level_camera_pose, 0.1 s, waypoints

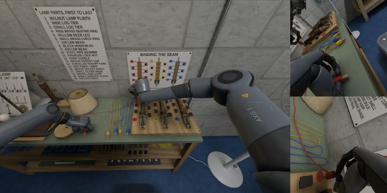R -64 455 561, 20 90 38, -75 -10 65, 0, tips 17 37 108, 24 51 109, 6 44 69, -13 41 62. L -357 542 318, 0 100 5, -96 1 -26, 4, tips 17 -30 108, 25 -57 109, 6 -44 68, -13 -41 60. Base. Head 0 40. Camera 1286, 0 64 77, 100 0 0
R484614390520590538425490565000t500500500i500500500m500500500r500500500 L411636330500600505404501474004t500500500i500500500m500500500r500500500 B500500500 E500500

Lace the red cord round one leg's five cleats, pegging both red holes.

Rt501502499i500498498 L411637330500600505404501473008t500504500i500497500m500500499r500501500 E497500
